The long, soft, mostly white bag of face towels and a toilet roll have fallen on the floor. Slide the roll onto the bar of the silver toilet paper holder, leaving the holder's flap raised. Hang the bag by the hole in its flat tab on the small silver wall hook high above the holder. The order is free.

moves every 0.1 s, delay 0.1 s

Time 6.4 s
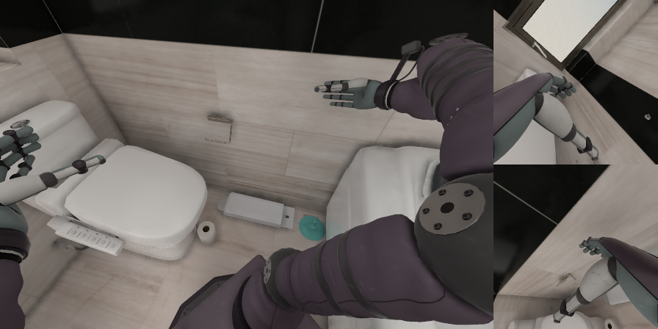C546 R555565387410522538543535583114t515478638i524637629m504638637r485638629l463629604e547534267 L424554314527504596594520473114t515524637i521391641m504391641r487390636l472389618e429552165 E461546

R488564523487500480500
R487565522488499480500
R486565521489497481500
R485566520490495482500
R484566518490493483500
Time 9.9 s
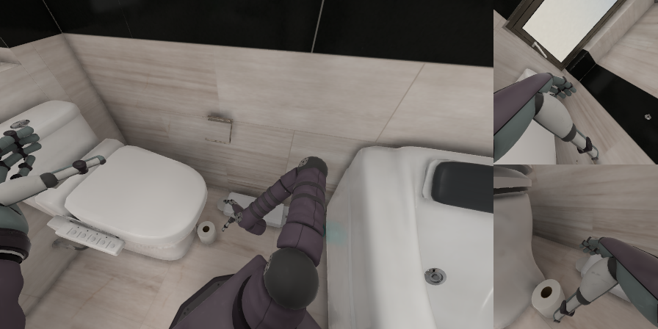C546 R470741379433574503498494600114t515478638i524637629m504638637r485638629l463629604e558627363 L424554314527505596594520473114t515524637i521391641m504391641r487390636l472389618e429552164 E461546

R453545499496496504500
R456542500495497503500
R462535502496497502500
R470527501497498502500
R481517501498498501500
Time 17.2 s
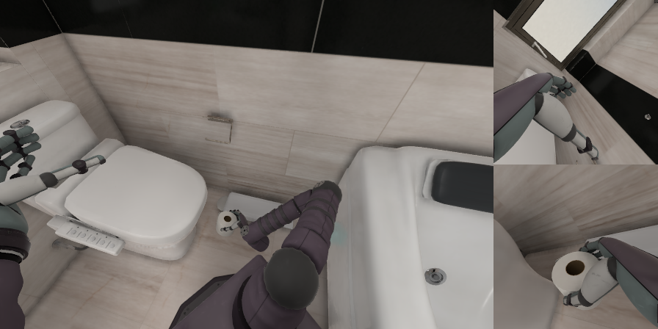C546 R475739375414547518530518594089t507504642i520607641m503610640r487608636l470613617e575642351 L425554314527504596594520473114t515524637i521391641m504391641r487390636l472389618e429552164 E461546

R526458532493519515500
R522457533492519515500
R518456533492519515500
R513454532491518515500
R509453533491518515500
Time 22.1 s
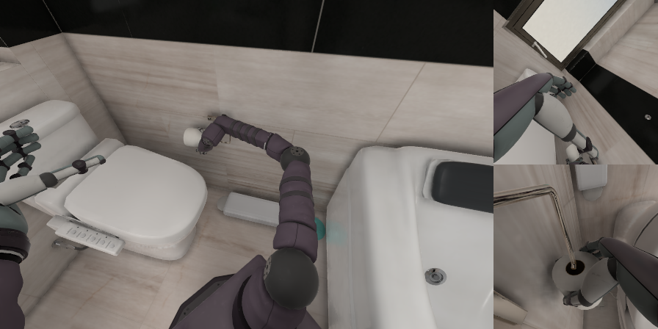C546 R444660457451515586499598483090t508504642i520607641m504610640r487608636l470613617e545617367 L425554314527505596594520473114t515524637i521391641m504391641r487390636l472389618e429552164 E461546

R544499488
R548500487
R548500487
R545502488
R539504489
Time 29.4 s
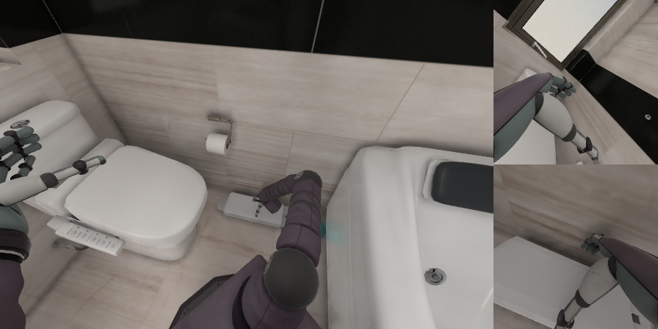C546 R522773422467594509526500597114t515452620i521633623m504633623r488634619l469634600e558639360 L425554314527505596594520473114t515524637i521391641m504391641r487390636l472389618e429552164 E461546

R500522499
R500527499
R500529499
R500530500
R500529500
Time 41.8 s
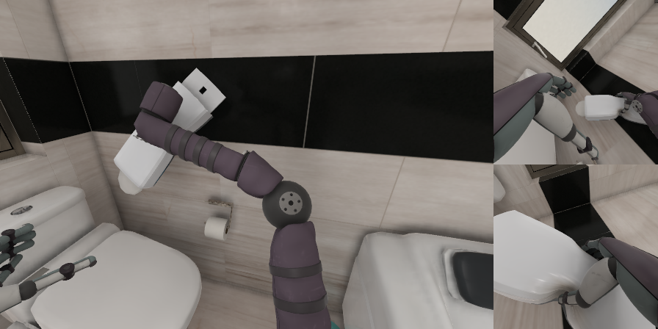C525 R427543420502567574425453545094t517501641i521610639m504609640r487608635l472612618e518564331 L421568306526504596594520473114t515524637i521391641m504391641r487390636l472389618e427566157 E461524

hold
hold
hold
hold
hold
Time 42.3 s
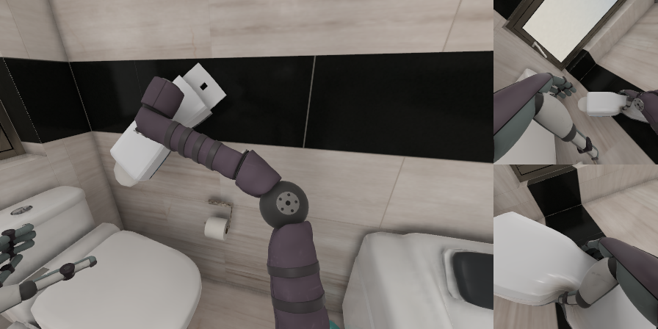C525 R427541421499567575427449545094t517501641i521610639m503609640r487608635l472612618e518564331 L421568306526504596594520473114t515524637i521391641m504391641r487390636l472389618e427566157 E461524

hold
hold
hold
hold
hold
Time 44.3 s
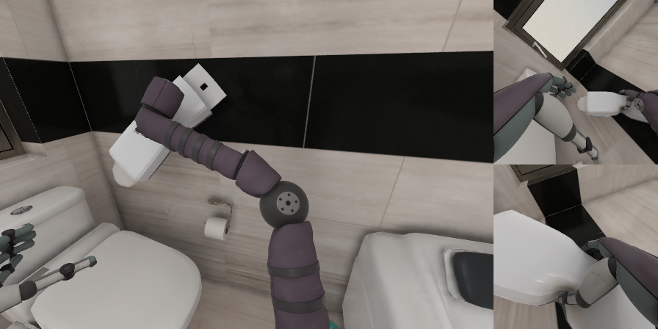C525 R427541421499567575427449545094t517501641i521610639m504609640r487608635l472612618e518564331 L421568306526504596594520473114t515524637i521391641m504391641r487390636l472389618e427566157 E461524

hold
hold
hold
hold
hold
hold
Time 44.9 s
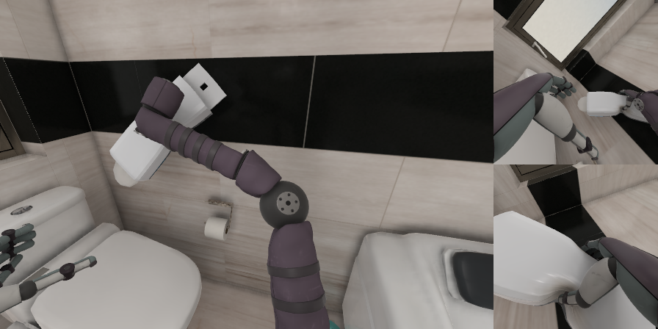C525 R427541421499567575427449545094t517501641i521610639m504609640r487608635l472612618e518564331 L421568306526504596594520473114t515524637i521391641m504391641r487390636l472389618e427566157 E461524

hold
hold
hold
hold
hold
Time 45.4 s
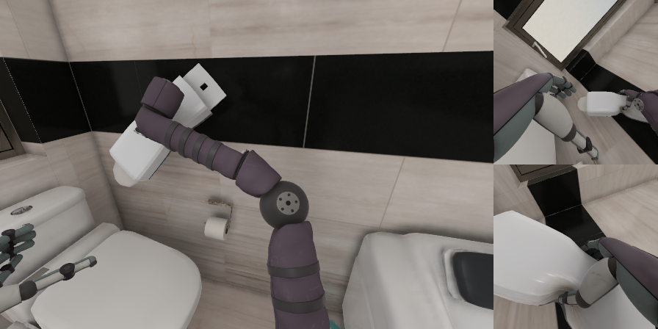C525 R427541421499567575427449545094t517501641i521610639m504609640r487608635l472612618e518564331 L421568306526504596594520473114t515524637i521391641m504391641r487390636l472389618e427566157 E461524

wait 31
R502502505
R503507512
R505512519
R505514522
R506514522
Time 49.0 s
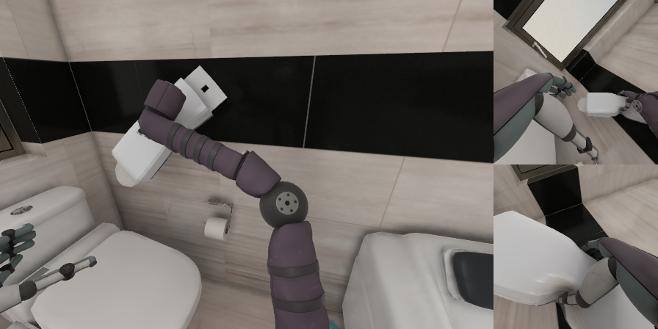C525 R427543424499567575427449545094t517501641i521610639m504609640r487608635l472612618e518565332 L421568306526504596594520473114t515524637i521391641m504391641r487390636l472389618e427566157 E461524

R505512520
R504510517
R502507514
R501505511
R501504509
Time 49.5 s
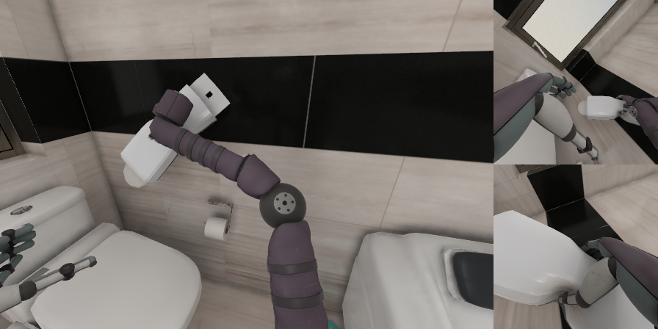C525 R429548433499567575427449545094t517501641i521610639m504609640r487608635l472612618e518568335 L421568306526505596594520473114t515524637i521391641m504391641r487390636l472389618e427566157 E461524

R501504507
R501506506
R501507505
R501508503
R501505502
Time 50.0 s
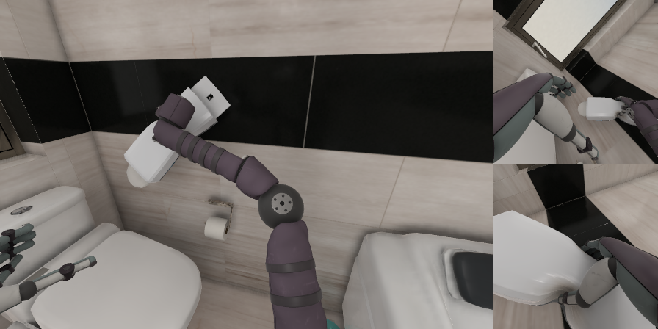C525 R429551436499567575427449545094t517501641i521610639m504609640r487608635l472612618e518569336 L421568306526504596594520473114t515524637i521391641m504391641r487390636l472389618e427566157 E461524

hold
hold
hold
hold
hold
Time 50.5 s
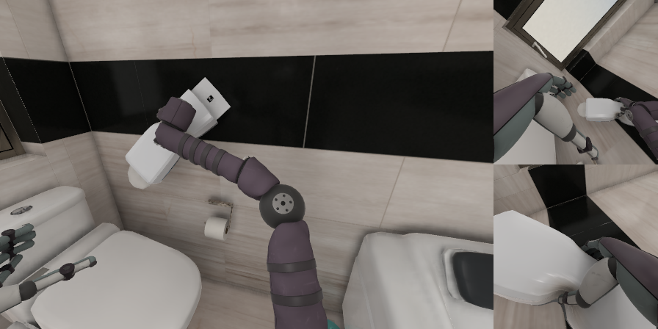C525 R429552436499566575427449545094t517501641i521610639m504609640r487608635l472612618e518569337 L421568306526504596594520473114t515524637i521391641m504391641r487390636l472389618e427566157 E461524

hold
hold
hold
hold
hold
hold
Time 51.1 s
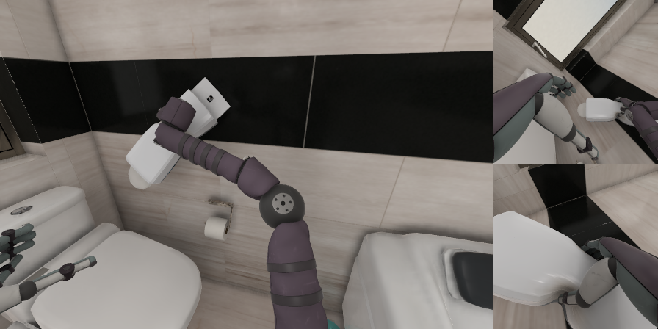C525 R429553436499567575427449545094t517501641i521610639m504609640r487608635l472612618e518569337 L421568306526504596594520473114t515524637i521391641m504391641r487390636l472389618e427566157 E461524

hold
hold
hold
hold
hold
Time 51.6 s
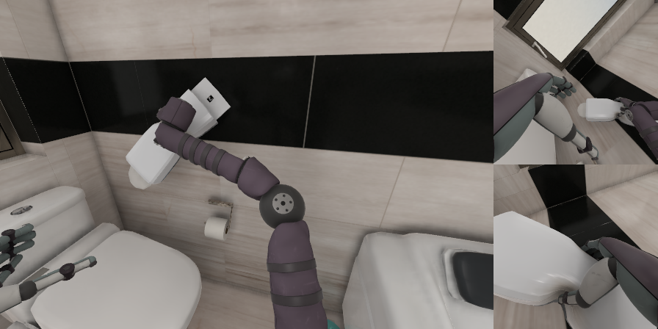C525 R429553436499567575427449545094t517501641i521610639m504609640r487608635l472612618e518569337 L421568306526504596594520473114t515524637i521391641m504391641r487390636l472389618e427566157 E461524

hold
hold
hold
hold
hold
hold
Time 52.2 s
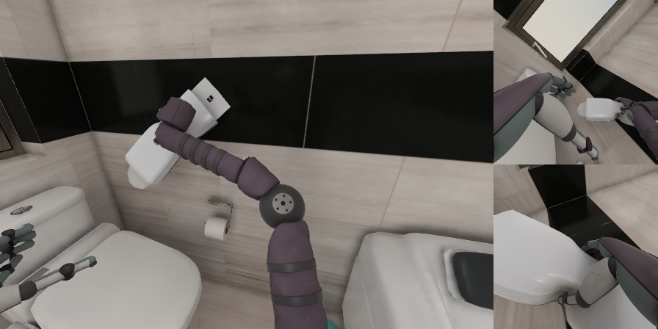C525 R429552436499566575427449545094t517501641i521610639m504609640r487608635l472612618e518569337 L421568306526504596594520473114t515524637i521391641m504391641r487390636l472389618e427566157 E461524

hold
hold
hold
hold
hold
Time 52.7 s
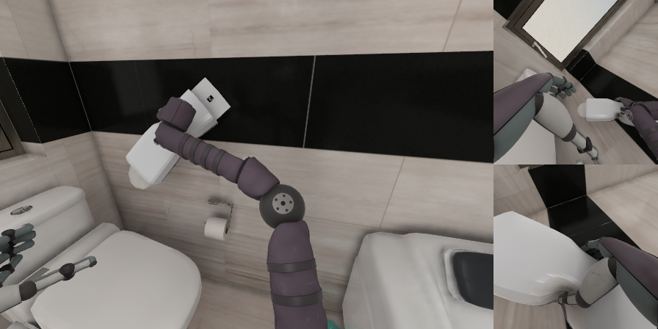C525 R429552436499567575427449545094t517501641i521610639m504609640r487608635l472612618e518569337 L421568306526504596594520473114t515524637i521391641m504391641r487390636l472389618e427566157 E461524

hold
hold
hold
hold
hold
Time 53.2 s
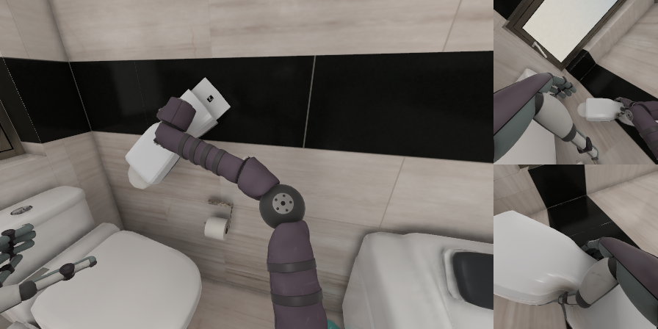C525 R429552436499566575427449545094t517501641i521610639m504609640r487608635l472612618e518569337 L421568306526504596594520473114t515524637i521391641m504391641r487390636l472389618e427566157 E461524

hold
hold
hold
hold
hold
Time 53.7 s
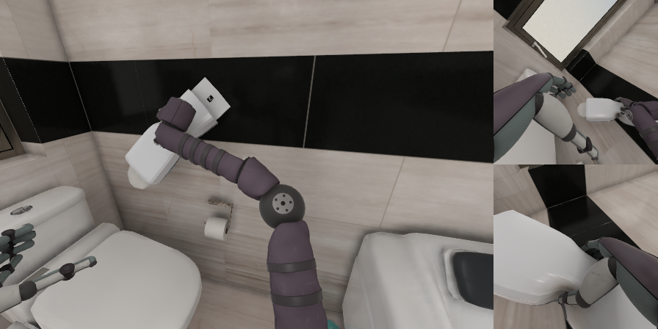C525 R429552436499566575427449545094t517501641i521610639m504609640r487608635l472612618e518569337 L421568306526504596594520473114t515524637i521391641m504391641r487390636l472389618e427566157 E461524

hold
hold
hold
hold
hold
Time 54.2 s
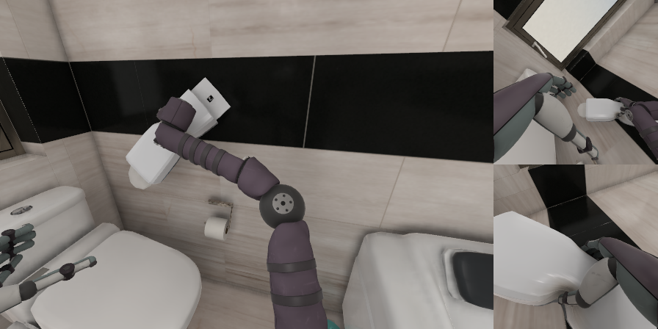C525 R429552436499567575427449545093t517501641i521610639m504609640r487608635l472612618e518569337 L421568306526504596594520473114t515524637i521391641m504391641r487390636l472389618e427566157 E461524

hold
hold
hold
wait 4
R503501498501499498500
R507505498501498496500e510501501
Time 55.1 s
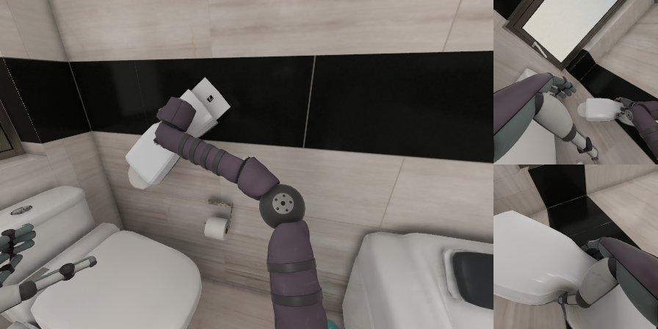C525 R429552436499566575427449545093t517501641i521610639m504609640r487608635l472612618e518569337 L421568306526504596594520473114t515524637i521391641m504391641r487390636l472389618e427566157 E461524

R513511498502496492500
R519515499502495488500
R523518499503493484500
R527518499503493481500
R530519500503494480500
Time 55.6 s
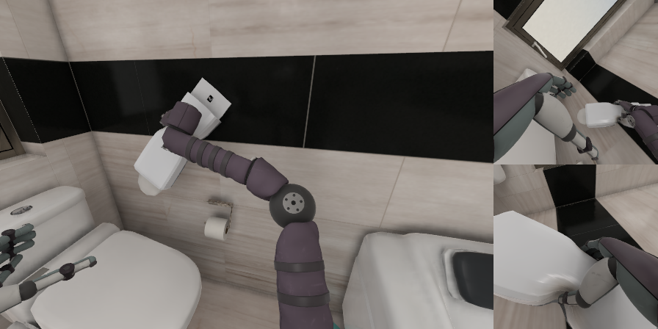C525 R434557436503564577419457539093t517501641i521610639m503609640r487608635l472612618e525568336 L421568306526504596594520473114t515524637i521391641m504391641r487390636l472389618e427566157 E461524

R532518501503495479500
R532518502503495479500
R532518502503495479500
R532518502503495479500
R531517501503495480500e516496491
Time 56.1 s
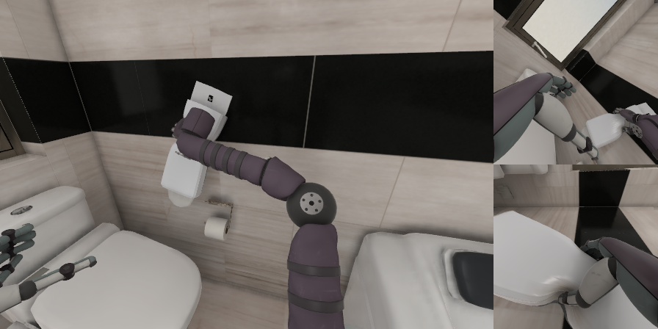C525 R448566437516556581406484530093t517501641i521610639m503609640r487608635l472612618e534565331 L421568306526504596594520473114t515524637i521391641m504391641r487390636l472389618e427566157 E461524

R529516501503496481500e514496492
R525513501503497484500e512497493
R519510500502497487500
R514507500501498491500
hold
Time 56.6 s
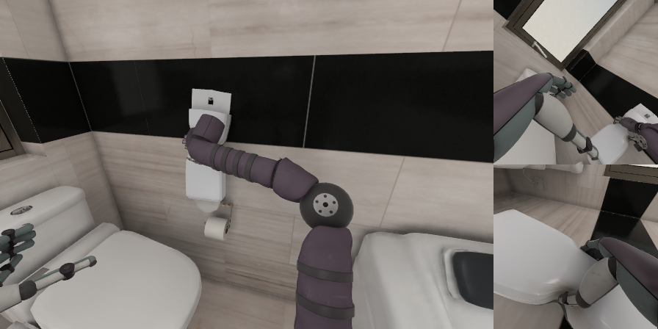C525 R459571438524548584403507524093t517501641i521610639m503609640r487608635l472612618e539563328 L421567306526504596594520473114t515524637i521391641m504391641r487390636l472389618e427566157 E461524

R504501499
hold
R501499499500500500500
hold
hold
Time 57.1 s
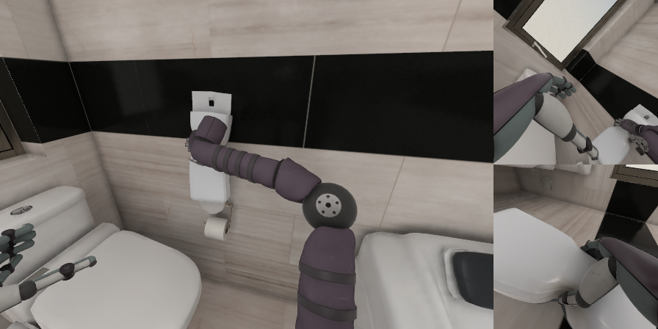C525 R460572439525547585403510523093t518501641i520610639m503609640r487608635l472612618e539563328 L421567306526505596594520473114t515524637i521391641m504391641r487390636l472389618e427566157 E461524

hold
hold
hold
hold
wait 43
Rt493493499i502516494m501513498r499512498l495508495
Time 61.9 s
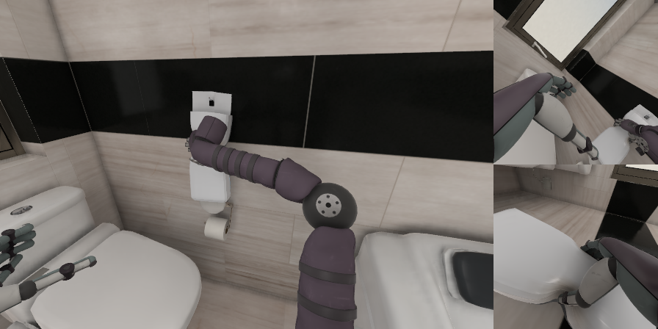C525 R460572439525547585403510523093t518501641i520610639m503609640r487608635l472612618e539563328 L421567306526505596594520473114t515524637i521391641m504391641r487390636l472389618e427566157 E461524

Rt492491500i503516494m501515497r498516495l492505497
Rt491486498i503516494m501514498r499515495l492505497
Rt491483495i502511495m500508499r499510497l495504496
Rt492483493i501509496m500506500l498504496
Rt494484493i500507497m500506500r500505499l499505496
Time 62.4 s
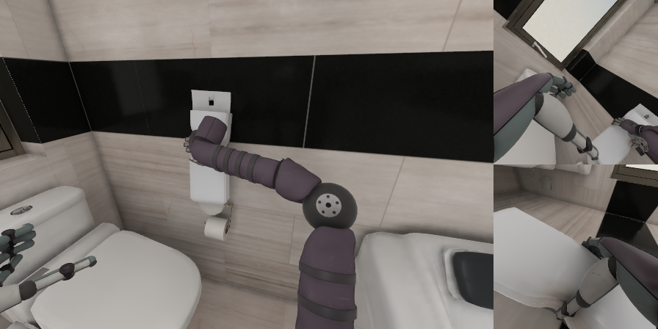C525 R460572439525547585403510523114t510474636i524634630m504629637r485629630l463621612e540563328 L421567306526505596594520473114t515524637i521391641m504391641r487390636l472389618e427566157 E461524

Rt495484491i500505498m500506500r500505499
Rt497489493i500504498m500506499r500505499
Rm500506499r500505499l499504496
Rt498492494m500506499r500505499l499504496
Rm500505499r500505498l499504496
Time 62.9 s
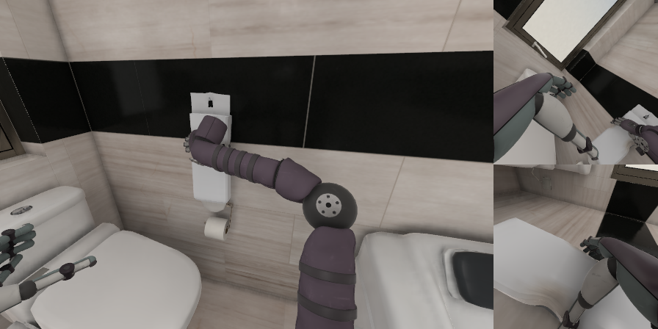C525 R460572439525547585403509523114t505461629i524640627m504638637r485636629l462626608e539563328 L421567306526504596594520473114t515524637i521391641m504391641r487390636l472389618e427566157 E461524

Rm500503499r499505498
Rl499504496
Rl499504496
Rl499504496
Rl499504496
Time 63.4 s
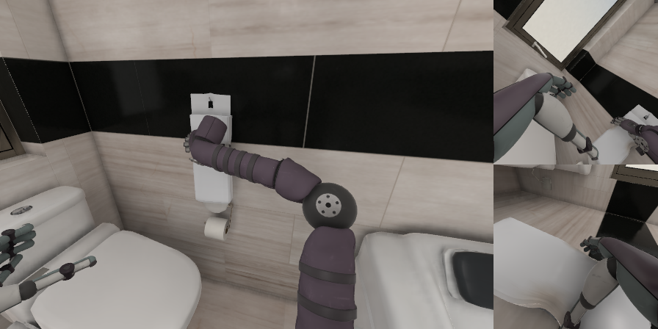C525 R460572439525547585403510523114t505459626i524640627m504642635r484642626l461629604e539563328 L421567306526505596594520473114t515524637i521391641m504391641r487390636l472389618e427566157 E461524

Rl499504495
Rl499504495
R500499498l499504495
R499499492l499504495
R497499484
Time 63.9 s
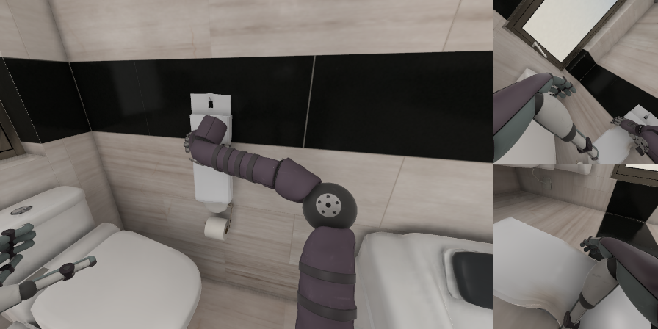C525 R460572439525547585403510523114t505459626i524640627m504642635r484642626l461632602e539563328 L421567306526505596594520473114t515524637i521391641m504391641r487390636l472389618e427566157 E461524

R493498472l499504495
R490498460
R487498450
R486499444
R486499444
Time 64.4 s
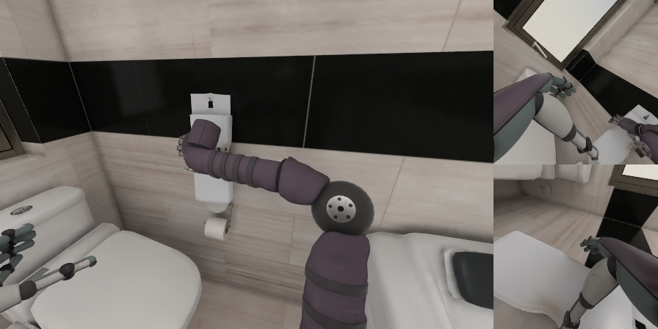C525 R457572425525547585403509523114t505459626i524640627m504642635r484642626l460634600e541558319 L421567306526504596594520473114t515524637i521391641m504391641r487390636l472389618e427566157 E461524

R487500448
R490500458
R492500469
R496500481
hold
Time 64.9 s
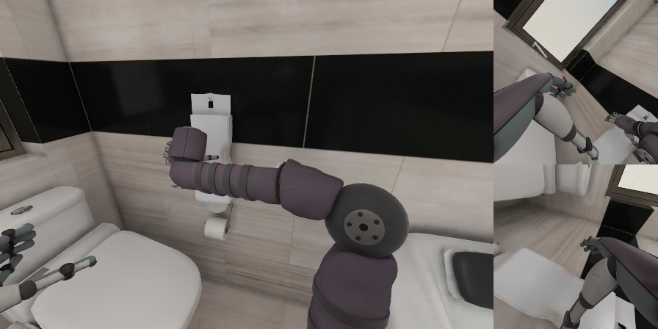C525 R452572408525547585403510523114t505459626i524640627m504642635r484642626l460634600e539550303 L421567306526504596594520473114t515524637i521391641m504391641r487390636l472389618e427566157 E461524

hold
R500499499
hold
hold
hold
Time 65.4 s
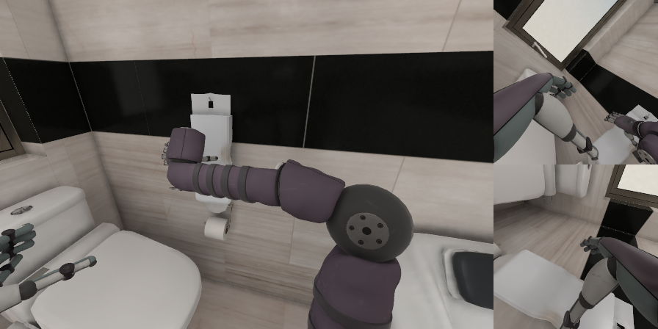C525 R452572406525547585403510523114t505459626i524640627m504642635r484642626l460634600e539549301 L421567306526504596594520473114t515524637i521391641m504391641r487390636l472389618e427566157 E461524

hold
hold
hold
hold
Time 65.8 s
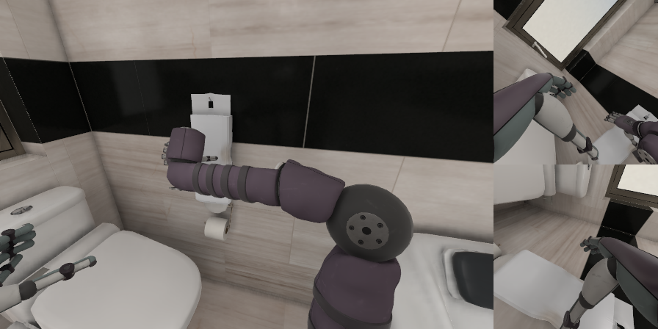C525 R452572406525547585403510523114t505459626i524640627m504642635r484642626l460634600e539549301 L421567306526504596594520473114t515524637i521391641m504391641r487390636l472389618e427566157 E461524

hold
hold
hold
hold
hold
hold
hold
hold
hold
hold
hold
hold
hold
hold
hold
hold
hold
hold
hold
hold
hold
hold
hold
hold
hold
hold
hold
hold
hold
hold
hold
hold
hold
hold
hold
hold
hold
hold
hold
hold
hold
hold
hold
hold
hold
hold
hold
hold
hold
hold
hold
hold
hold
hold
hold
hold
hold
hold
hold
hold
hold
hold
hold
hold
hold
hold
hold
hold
Rl500502498
hold
hold
Rl500499501
hold
Rl500498502
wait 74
done
